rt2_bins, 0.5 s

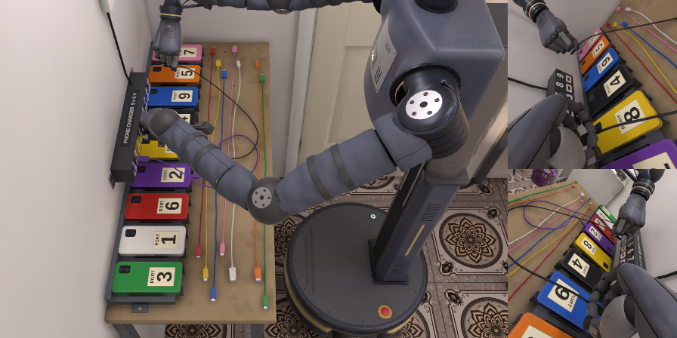R 635 -280 120, 11 5 -99, -2 100 5, 0, tips 18 40 107, 19 53 108, 7 45 62, -10 44 56, -22 42 51. L 641 -12 112, 28 0 -96, -17 99 -4, 0, tips 18 -41 107, 19 -53 109, 7 -45 61, -10 -44 55, -22 -42 50. Base. Camera 368 805 1144, 2 -58 -82, -100 -3 0

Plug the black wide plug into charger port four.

0 128 128 128 128 128 128 255 127 127 130 127 130 129 128 128 128 128 128 128 128 128 128 128 128 129 128 128 128 255 128 128 128 128 128 128 128 128 129 128 128 128 128 128 128 128 128 128
